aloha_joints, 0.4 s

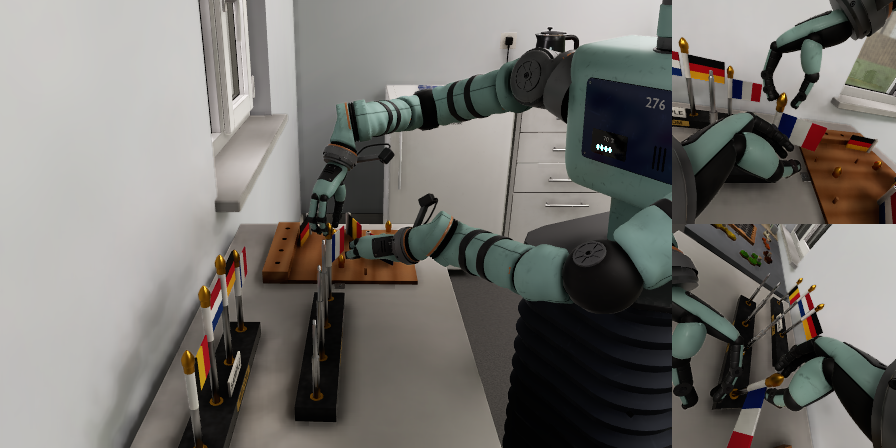R joints 20 70 -16 115 88 -72 27, 455 -322 169, -1 -2 -100, 88 48 -2, 26, tips 12 20 104, 20 58 105, 5 59 105. L joints 63 -2 -78 72 13 -34 136, 391 -300 116, -20 -83 -53, -97 23 0, 13, tips 13 -26 105, 18 -52 105, 4 -52 105. Torso joints 272. Base. Camera 841 601 589, -37 -85 -38, -91 40 -1
[1.094, -0.028, -1.368, 1.263, 0.227, -0.592, 2.365, 0.16, 0.013, -0.026, 0.105, 0.018, -0.052, 0.105, 0.004, -0.052, 0.105, 0.346, 1.229, -0.271, 2.011, 1.527, -1.250, 0.466, 0.32, 0.012, 0.020, 0.104, 0.020, 0.058, 0.105, 0.005, 0.059, 0.105, 0.272, 0.000, 0.000, 0.000]

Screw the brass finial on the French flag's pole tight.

[1.094, -0.027, -1.367, 1.265, 0.228, -0.594, 2.365, 0.16, 0.013, -0.027, 0.105, 0.018, -0.052, 0.105, 0.004, -0.052, 0.105, 0.561, 1.139, -0.350, 1.640, 2.249, -1.634, -0.544, 0.32, 0.013, 0.020, 0.104, 0.020, 0.058, 0.105, 0.005, 0.059, 0.105, 0.272, 0.000, 0.000, 0.000]
